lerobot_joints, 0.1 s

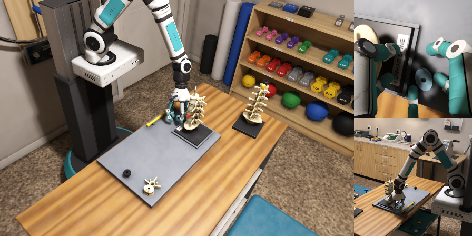R joints -18 28 127 -56 28 -60, 514 44 60, 26 -33 -91, -57 71 -42, 75, tips 0 -46 147, 43 -14 146, 26 37 146, -26 37 147, -42 -13 146. Torso joints 675. Base. Camera 943 -790 921, -35 65 -68, 84 54 8
{"j1.pos": -17.8, "j2.pos": 27.6, "j3.pos": 126.8, "j4.pos": -56.1, "j5.pos": 28.0, "j6.pos": -60.2, "grip.pos": 47, "thumb_x.pos": 0.0, "thumb_y.pos": -45.9, "thumb_z.pos": 146.7, "index_x.pos": 43.3, "index_y.pos": -14.1, "index_z.pos": 146.4, "middle_x.pos": 26.5, "middle_y.pos": 36.9, "middle_z.pos": 146.2, "ring_x.pos": -26.2, "ring_y.pos": 36.7, "ring_z.pos": 146.6, "little_x.pos": -42.4, "little_y.pos": -12.6, "little_z.pos": 146.2, "t1.pos": 674.8, "forward.pos": 0.0, "left.pos": 0.0, "turn_left.pos": 0.0}

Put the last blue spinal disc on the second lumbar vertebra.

{"j1.pos": -17.6, "j2.pos": 29.2, "j3.pos": 126.7, "j4.pos": -58.5, "j5.pos": 27.1, "j6.pos": -57.6, "grip.pos": 46, "thumb_x.pos": 0.0, "thumb_y.pos": -43.9, "thumb_z.pos": 146.7, "index_x.pos": 42.3, "index_y.pos": -14.1, "index_z.pos": 146.4, "middle_x.pos": 26.5, "middle_y.pos": 35.9, "middle_z.pos": 146.2, "ring_x.pos": -25.2, "ring_y.pos": 34.7, "ring_z.pos": 146.6, "little_x.pos": -41.5, "little_y.pos": -13.6, "little_z.pos": 146.2, "t1.pos": 674.8, "forward.pos": 0.1, "left.pos": 0.0, "turn_left.pos": 0.0}
